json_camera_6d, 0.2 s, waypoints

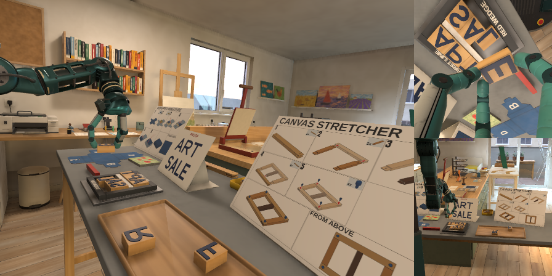R -299 16 697, -7 99 13, -85 -13 52, 37, tips 0 -12 154, 48 28 154, -11 6 153. Base. Camera 271, 7 -99 -14
{"arm": {"position": [-0.299, 0.016, 0.697], "rotation": [-0.529, 0.076, -0.845, -0.846, -0.128, 0.518], "gripper": 0.037, "thumb": [0.000, -0.012, 0.154], "index": [0.048, 0.028, 0.154], "middle": [-0.011, 0.006, 0.153]}, "base": [0.000, 0.000, 0.000]}

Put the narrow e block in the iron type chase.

{"arm": {"position": [-0.308, 0.039, 0.710], "rotation": [-0.408, 0.094, -0.908, -0.911, -0.117, 0.396], "gripper": 0.022, "thumb": [0.000, -0.010, 0.153], "index": [0.037, 0.021, 0.154], "middle": [-0.008, 0.004, 0.152]}, "base": [0.000, 0.000, 0.000]}
